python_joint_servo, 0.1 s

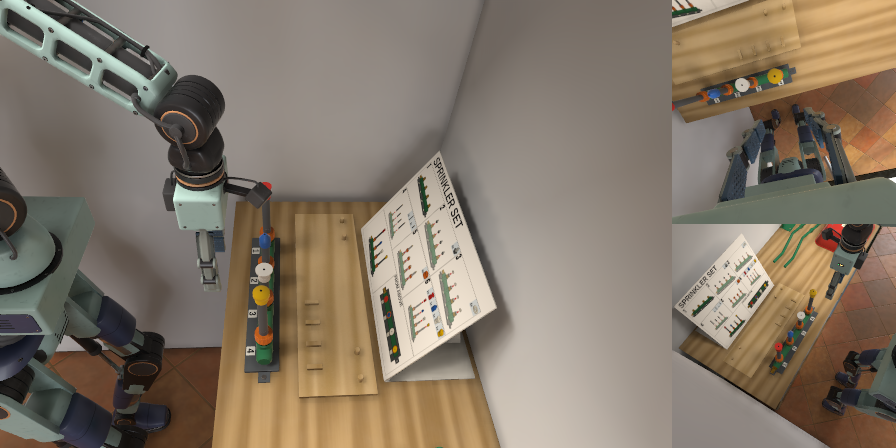R joints -40 3 -53 118 3 61 -14, 388 -69 302, -1 0 -100, 1 -100 0, 70. Torso joints 412. Base. Camera 507 -563 912, 10 69 -72, 100 -6 8
arm.servo_j([-0.703, 0.052, -0.917, 2.057, 0.044, 1.060, -0.249])
arm.gripper.move(0.070)
torso.move(0.412)
base.move(0.000, 0.000, 0.000)

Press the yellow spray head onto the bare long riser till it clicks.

finish()
